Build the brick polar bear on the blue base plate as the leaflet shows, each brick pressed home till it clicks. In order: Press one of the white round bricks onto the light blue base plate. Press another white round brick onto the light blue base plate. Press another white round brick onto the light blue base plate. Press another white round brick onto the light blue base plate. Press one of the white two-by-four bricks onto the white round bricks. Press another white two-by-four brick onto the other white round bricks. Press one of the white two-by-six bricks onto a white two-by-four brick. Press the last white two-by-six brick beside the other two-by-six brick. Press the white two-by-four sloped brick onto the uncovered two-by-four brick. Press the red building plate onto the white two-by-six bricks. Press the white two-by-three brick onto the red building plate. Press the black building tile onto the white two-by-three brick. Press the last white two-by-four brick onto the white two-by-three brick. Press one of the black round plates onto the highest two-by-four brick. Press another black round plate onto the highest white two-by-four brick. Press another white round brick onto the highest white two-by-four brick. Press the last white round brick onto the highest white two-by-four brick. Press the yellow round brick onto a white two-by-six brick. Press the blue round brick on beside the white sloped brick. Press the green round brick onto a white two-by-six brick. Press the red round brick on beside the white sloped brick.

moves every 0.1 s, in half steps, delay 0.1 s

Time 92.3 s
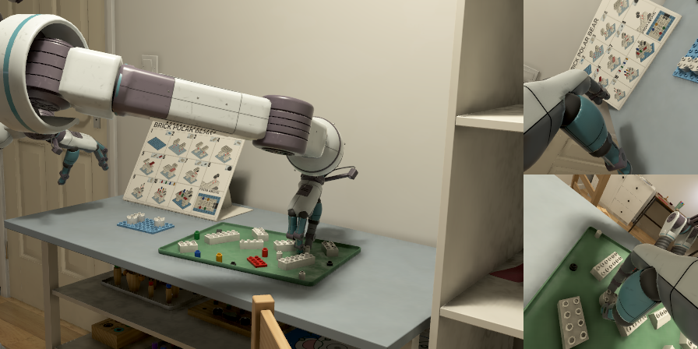C511 R527628678500600499447500415012t521536653i523581655m509554587e509539605 L359599760489588547426524437119t522514652i530370654m506370654e230565713

R500498500m500500496
R496486502500506500500
R490470505500516500500t504529490m500500496
R468462514500528500500
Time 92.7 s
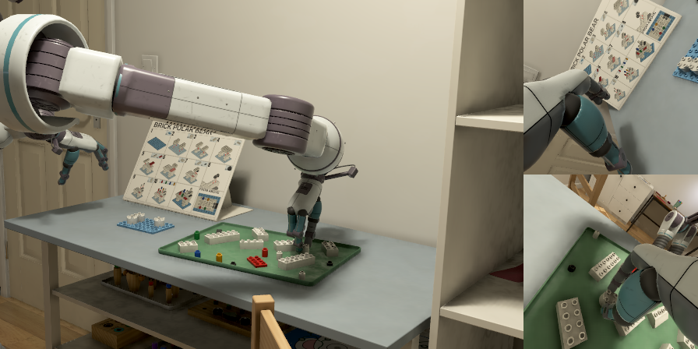C511 R526625679501600499442500418012t521536653i523581655m509554582e510538604 L359599760489588547426524437119t522514652i530370654m506370654e230565713

R440462527500542500500m500501497
R415468537499550502500
R398476546501548503500e501498498
R390486551501544503500e501498503
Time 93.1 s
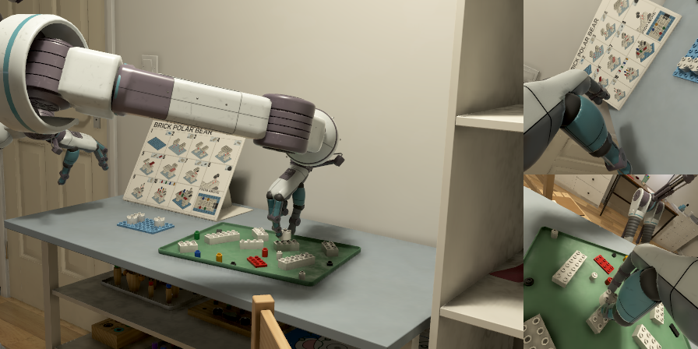C511 R509618686501600499419500442012t521536653i523581655m509555579e510537602 L359599760489588547426524437119t522514652i530370654m506370654e230565713

R386490553501540503500e499504506
R385494552501538503500e497510510
R387494551502534504500e496510511
R387498551502532504500e495514516
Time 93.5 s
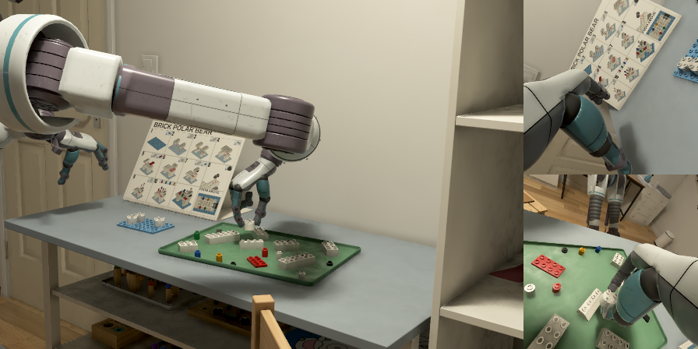C511 R484616698501600499406501467012t521536653i523581655m509555579e509539605 L359599760489588547426524437119t522514652i530370654m506370654e230565713

R385500552503530502500e494516522
R385500552502530501500e492516525
R386500553502532501500e490516532
R385504552502534504500e490518532
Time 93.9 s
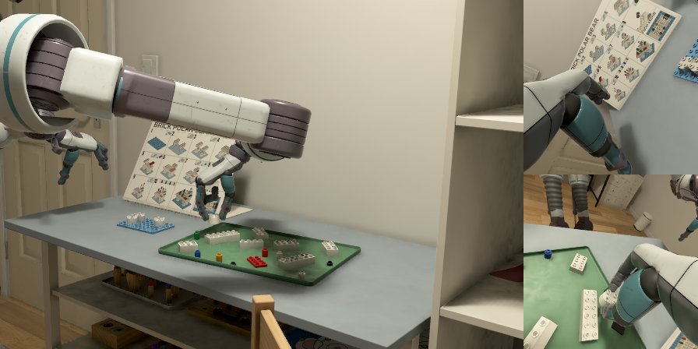C511 R459616709502600498401502490012t521536653i523581655m509555579e508542611 L359599760489588547426524437119t522514652i530370654m506370654e230565713

R386506550503534502500e489520531
R387506551503538502500e487518534
R387508551503542502500e486518536
R395512547503544502500e485522533
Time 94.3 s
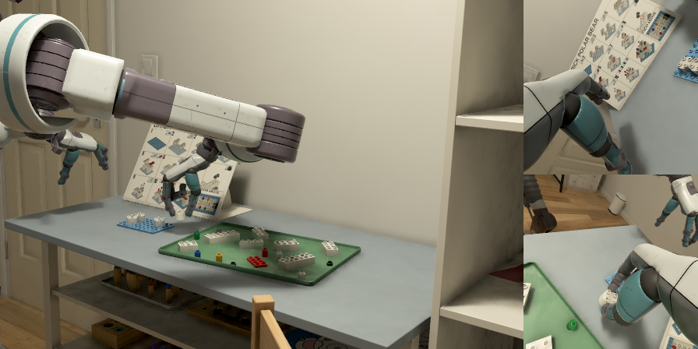C511 R434617720501600498402502519012t521536653i523581655m509555579e505546620 L359599760489588547426524437119t522514652i530370654m506370654e230565713

R407516542503544502500e487518529
R427520533503542502500
R452522522504540500500
R472526511504528500500
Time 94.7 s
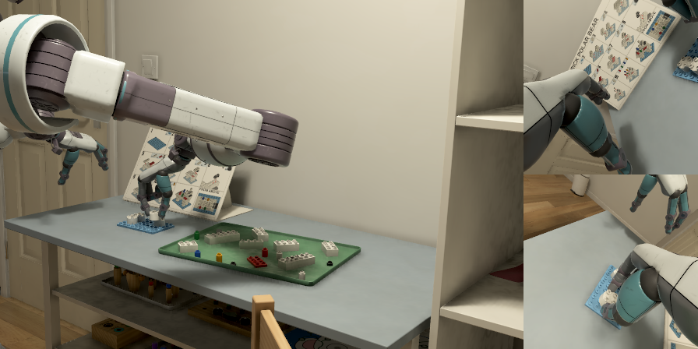C511 R418622727501600498413502549012t521536653i523581655m509555579e502549625 L359599760489588546426524437119t522514652i530370654m506370654e230565713

R490528505502514501500
R499524502
Rt505529491m500501499
R500502500503500499500
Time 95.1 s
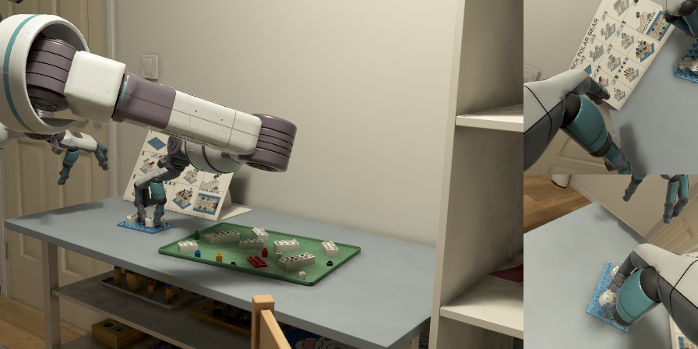C511 R417626728501600498416501554012t521536653i523581655m509556579e501552625 L359599760489588546426524437119t522514652i530370654m506370654e230565713

hold
hold
R503502502501502503500
R507502504
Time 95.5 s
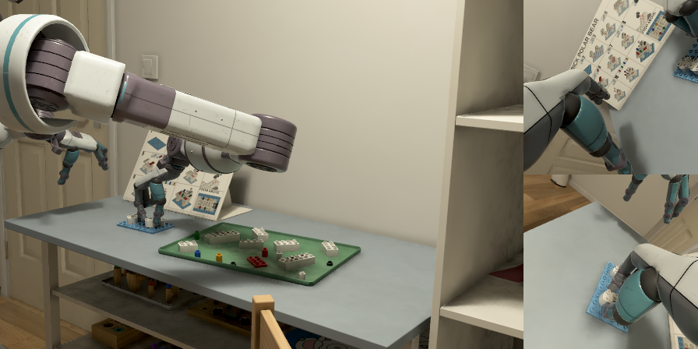C511 R417626728500600499416500554012t522536653i523581655m509556578e501552625 L359599760489588547426524437119t522514652i530370654m506370654e230565713

hold
R502500501
R502502501
R500504500
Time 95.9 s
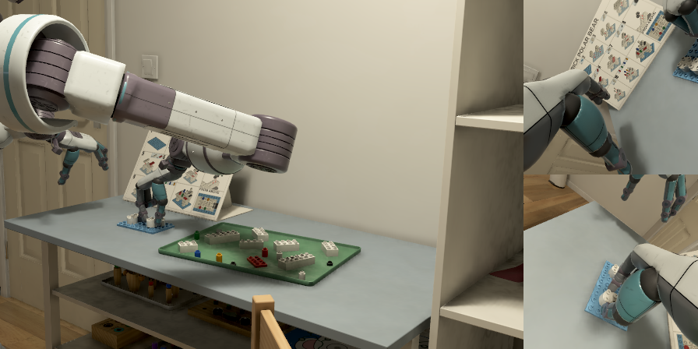C511 R418626729500600500416500555012t522536653i523581655m509556578e501552624 L359599760489588547426524437119t522514652i530370654m506370654e230565713

R500506500
hold
hold
R500504500
R500512500
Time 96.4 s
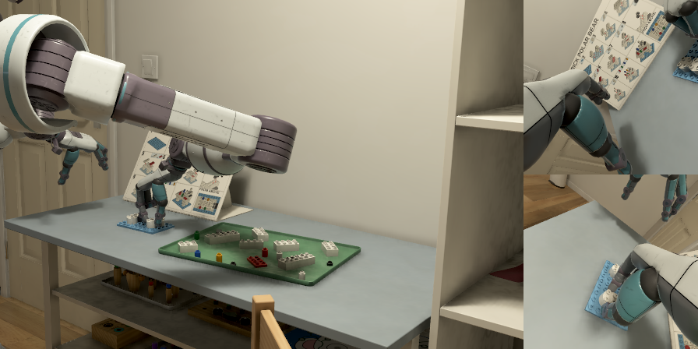C511 R418627729500600500416500555012t522536653i523581655m509556578e501552624 L359599760489588547426524437119t522514652i530370654m506370654e230565713

R500518500
R500520500
R500518500
R500520500
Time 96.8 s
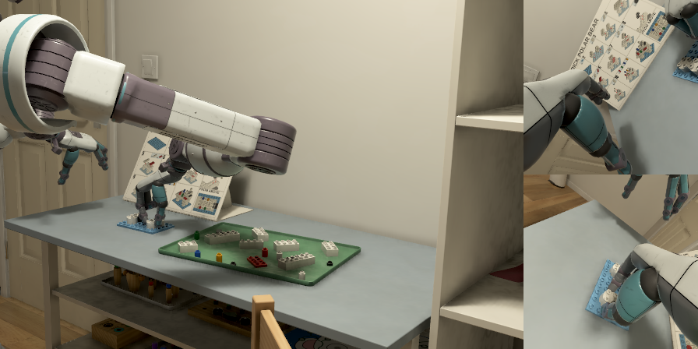C511 R418628729500600500416500555012t522536653i523581655m509556578e501553624 L359599760489588547426524437119t522514652i530370654m506370654e230565713

R500522500t503529490
hold
R500520500
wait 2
R502502501t501515496i502485496
Rt500501500i500499500
R500502500t500499500i500501500
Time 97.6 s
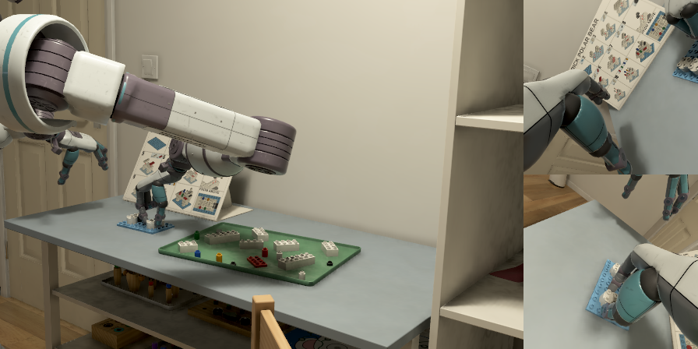C511 R418628729500600500416500555013t522536653i523581655m509556578e501553624 L359599760489588547426524437119t522514652i530370654m506370654e230565713

hold
Rt500500499
R502498501t500499500i500500499
R505478499500496500500t501495500i500504500m500500501
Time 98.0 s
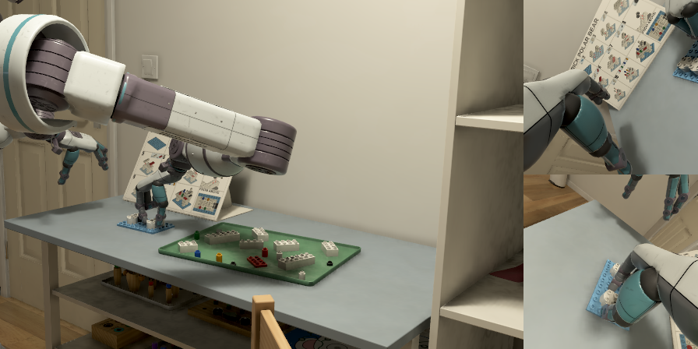C511 R418628729500600500416500555017t521533653i523583655m509556578e501553624 L359599760489588547426524437119t522514652i530370654m506370654e230565713

R515458495500492500500t501491500i499509500m500499506
R538448488500486500500t500492500i499508500m500499507
R565450478500482500500t499496500i499503500m500500507
R586458473500480500500m499500507e520466459
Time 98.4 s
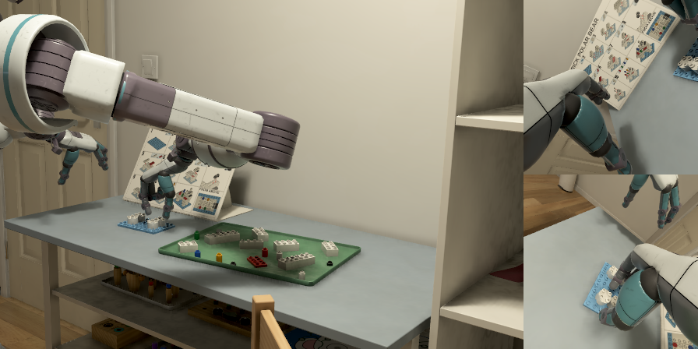C511 R426618726500600500411500546028t522525653i522591655m509555585e504548620 L359599760489588547426524437119t522514652i530370654m506370654e230565713

R596470469497480501500t500501500m499499506e520468456
R603478469497482501500m500500503e517474456
R604486467497484501500m500500502e514482453
R605488465498486499500m500500502e511482458
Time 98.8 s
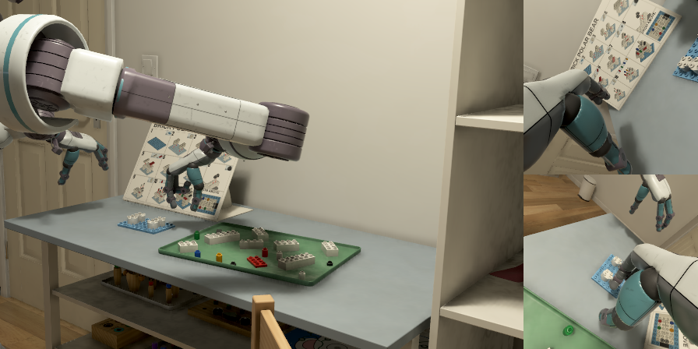C511 R448612719499600500406499534027t521526653i522591655m509555590e508542609 L359599760489588546426524437119t522514652i530370654m506370654e230565713

R605492465498486499500e509482461
R604496467498488499500m500500502e508484467
R606498468498488499500m500500501e507486469
R606500468498488499500e506488475
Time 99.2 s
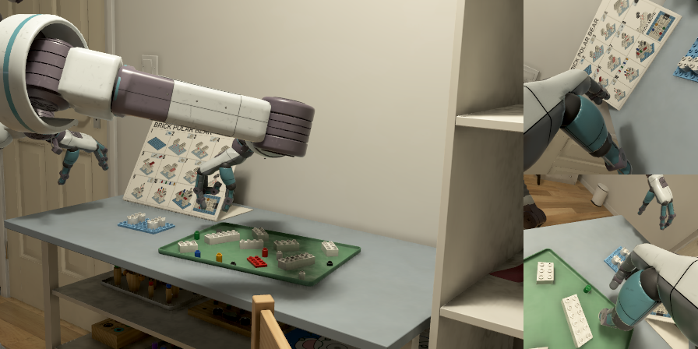C511 R470611711499600500403499524026t521526653i522591655m508554593e510539601 L359599760489588546426524437119t522514652i530370654m506370654e230565713

R607500466498488499500e503488479
R605502465498488499500e503490483
R605502465498490499500e503492488
R604504467498488496500e501494494
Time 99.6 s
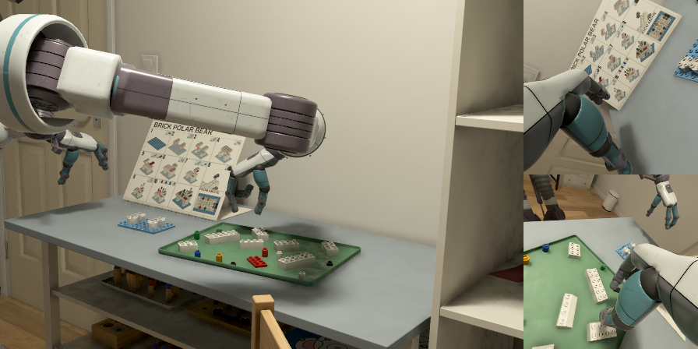C511 R493611704499600500401499516026t521526653i522591655m508554593e511536597 L359599760489588546426524437119t522514652i530370654m506370654e230565713

R606504468499488497500
R607506466498486499500
R605508465497486498500
R604510467498484496500e498500522
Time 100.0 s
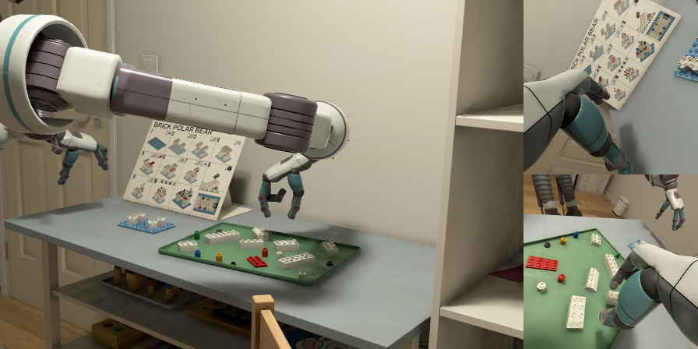C511 R516611697499600500400499506026t521526653i522591655m508554593e511537597 L359599760489588547426524437119t522514652i530370654m506370654e230565713

R601514467499484497500e499498529
R593516470499482497500
R584518473498482496500
R566524479498484496500
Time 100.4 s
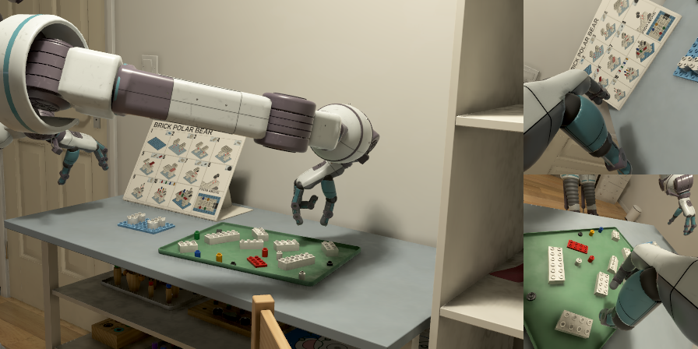C511 R536614690499600500400499493026t521526653i522591655m508554593e510537604 L359599760489588547426524437119t522514652i530370654m506370654e230565713

R549528485498484496500
R528528491498488496500
R511524497498492496500
R503516499
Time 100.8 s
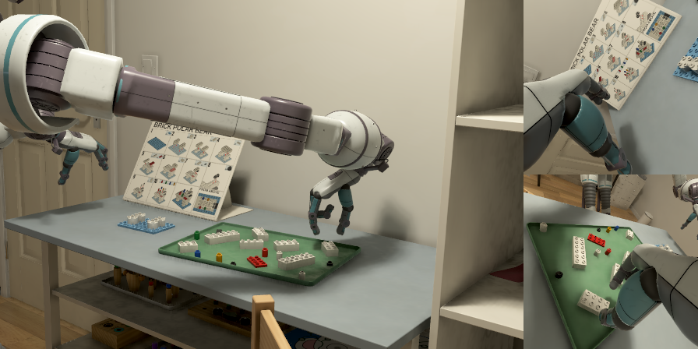C511 R543620688500600499401500484026t521526653i522591655m508554593e508540610 L359599760489588547426524437119t522514652i530370654m506370654e230565713

hold
R501502498500500500500
hold
hold
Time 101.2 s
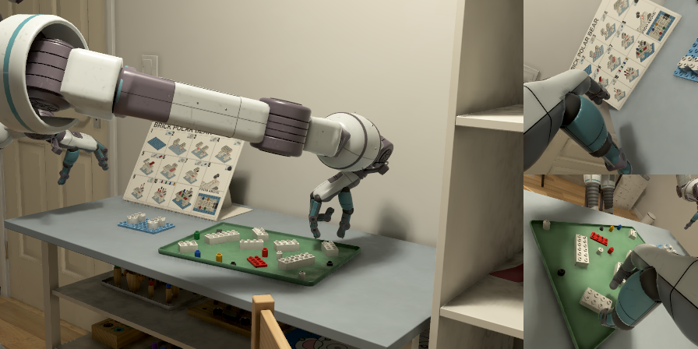C511 R544620688500600499401500483026t521526653i522591655m508554593e508540611 L359599760489588547426524437119t522514652i530370654m506370654e230565713

R501502491
R503506483
R505516484
R502526492
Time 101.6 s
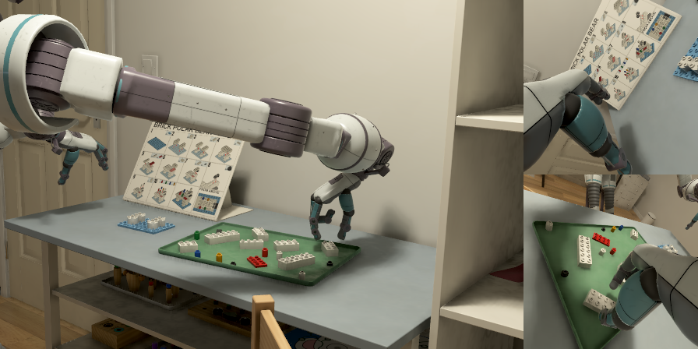C511 R544622685500600499401500484026t521526653i522591655m508554593e508541609 L359599760489588547426524437119t522514652i530370654m506370654e230565713

R500528500
R499526502
R500520500
R500514500
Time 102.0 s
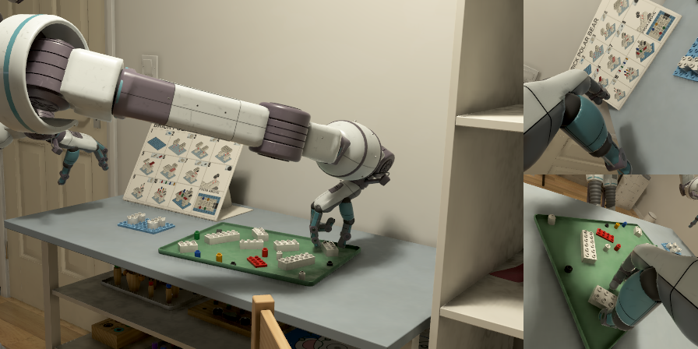C511 R544628685500600499401500483026t521526653i522591655m508554593e508543610 L359599760489588546426524437119t522514652i530370654m506370654e230565713

R500506500
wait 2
Rt500503500i501496500
Rt500505500i501495500
Ri501495500
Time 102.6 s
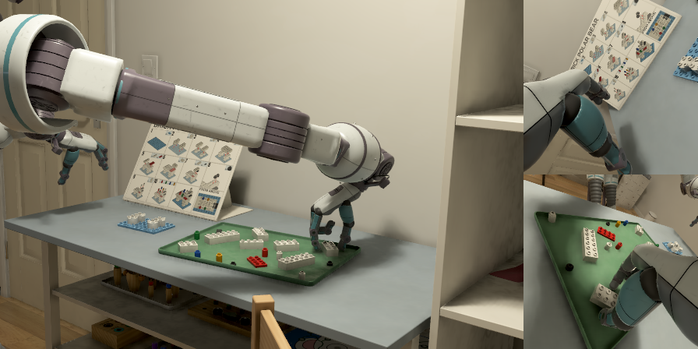C511 R544629685500600499401500483024t522527653i522589655m508554593e507544610 L359599760489588547426524437119t522514652i530370654m506370654e230565713

Rt500504500i500495500
Rt500504500i500495500
Rt500504500i500495500
Rt500504500i501495500
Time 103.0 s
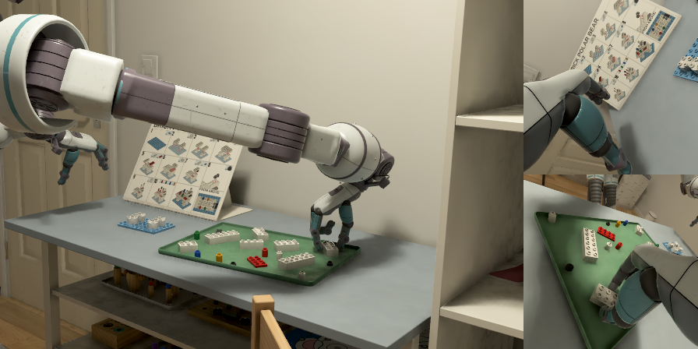C511 R544628685500600499401500483016t522533653i523583655m508554593e507544610 L359599760489588547426524437119t522514652i530370654m506370654e230565713

Rt500504499i501495499
Rt501516496i502484496m500500497
Rt502526492i504474491m500499496
Rt503529490i505472489
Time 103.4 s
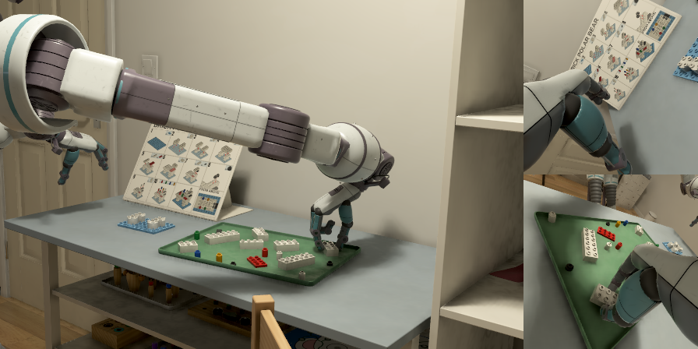C511 R544628685500600499401500483013t521534653i523580655m509554590e507544610 L359599760489588547426524437119t522514652i530370654m506370654e230565713

R500498500t503531490i505470489m500500496
R496486502500504500500m500500496e504486493
R491468504500506500500t504530490i504471489m500500496
R474454508500510500500m500500496
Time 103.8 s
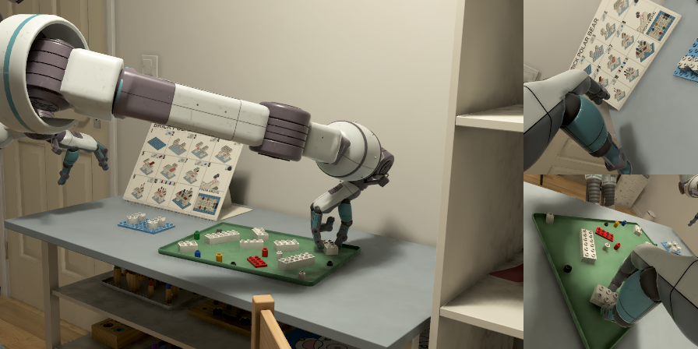C511 R543625685500600499401500486012t521535653i523580655m509554586e508541609 L359599760489588547426524437119t522514652i530370654m506370654e230565713

R449452518500514500500
R428458531500516500500m500500496
R413468536501518503500
R405476538501516503500m500501497e506488475
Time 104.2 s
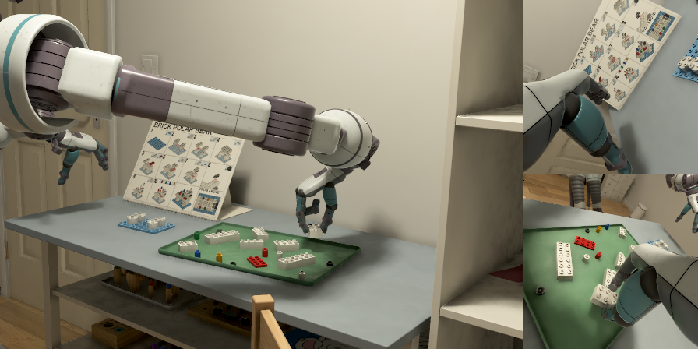C511 R529616691501600499400501498012t521535653i523580655m509554581e510538600 L359599760489588547426524437119t522514652i530370654m506370654e230565713

R403482542501514503500e503490483
R403484542502514501500e502496489
R401490541502512501500e500502496
R401492541501510503500e498504503
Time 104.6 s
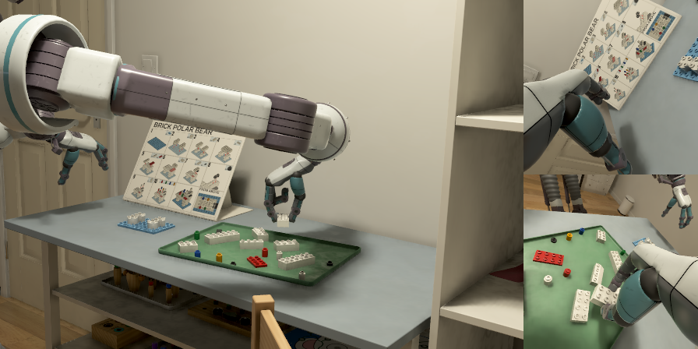C511 R508613700502600499400502508012t521535653i523580655m509555580e511537598 L359599760489588547426524437119t522514652i530370654m506370654e230565713

R401496541501510503500t505530490m500501499e498504511
R401496541502510504500
R401498541501510503500
R400498542502510501500
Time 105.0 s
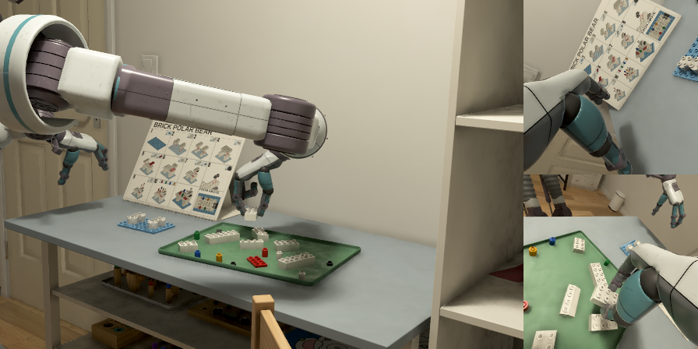C511 R486612709501600498401501515013t521535653i523580655m509556579e510538602 L359599760489588547426524437119t522514652i530370654m506370654e230565713

R400500542502510501500
R401500541502510501500e493510531
R400500542502508501500e492508537
R403502542502508501500e490512540
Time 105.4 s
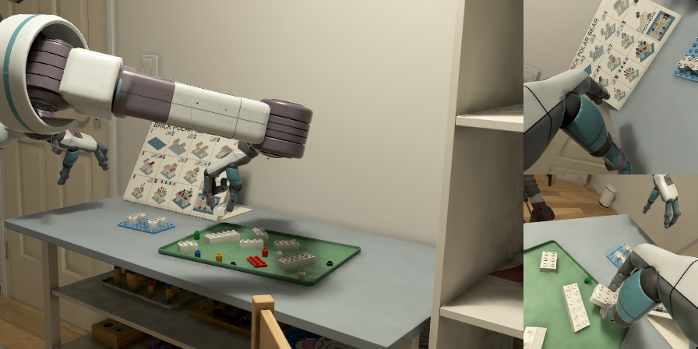C511 R464612718501600499402502522013t521535653i523580655m509556579e508541609 L359599760489588547426524437119t522514652i530370654m506370654e230565713

R403502542501510503500e489516542
R403502542502510501500e487516546
R401502541502510501500e484518546
R401504541502512501500e482516550
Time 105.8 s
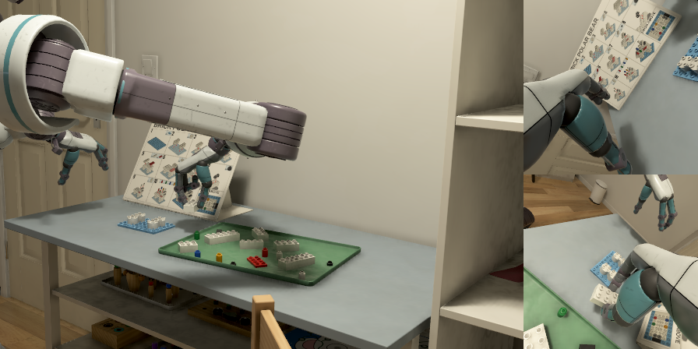C511 R443612727501600499404501529013t521535653i523580655m509556579e505545620 L359599760489588547426524437119t522514652i530370654m506370654e230565713

R401506541502512501500e480516553
R403508542502512501500e476518556
R404508540502514501500e473518556
R409510539502514501500e473516553
